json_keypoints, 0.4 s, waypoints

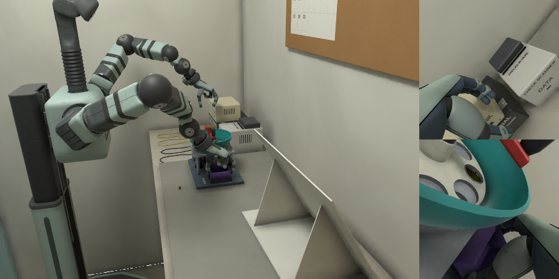R 507 -144 60, 1 1 -100, 100 -1 1, 66, tips 11 -1 104, 19 78 105, 5 78 105, -8 36 47. L 539 259 197, 1 0 -100, -100 1 -1, 45, tips 12 -10 105, 20 -68 105, 6 -68 105, -9 -34 55. Base. Camera 288 -1309 620, 15 93 -35, 98 -18 -5
{"right": {"points": [506.1, -145.0, 180.1, 464.0, -143.8, 59.8, 550.0, -144.6, 60.4], "thumb": [11.3, -0.5, 104.0], "index": [19.4, 78.3, 105.4], "middle": [4.7, 77.9, 105.3], "ring": [-8.2, 36.4, 47.0]}, "left": {"points": [538.1, 258.8, 316.8, 506.6, 259.4, 196.6, 571.4, 259.0, 197.1], "thumb": [12.2, -10.5, 104.8], "index": [19.8, -68.1, 105.2], "middle": [5.8, -67.7, 105.2], "ring": [-8.5, -33.8, 55.1]}, "base": [0.0, 0.0, 0.000]}

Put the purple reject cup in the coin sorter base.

{"right": {"points": [507.4, -140.5, 180.1, 463.6, -140.0, 60.0, 551.8, -140.5, 60.2], "thumb": [10.5, -1.7, 104.0], "index": [19.3, 79.4, 105.3], "middle": [4.6, 78.9, 105.3], "ring": [-8.2, 36.5, 47.0]}, "left": {"points": [538.9, 260.1, 316.2, 507.5, 260.4, 195.9, 572.6, 259.9, 196.5], "thumb": [12.3, -10.6, 104.8], "index": [19.8, -67.7, 105.3], "middle": [5.7, -67.7, 105.1], "ring": [-8.5, -33.8, 54.0]}, "base": [0.0, -0.5, 0.000]}
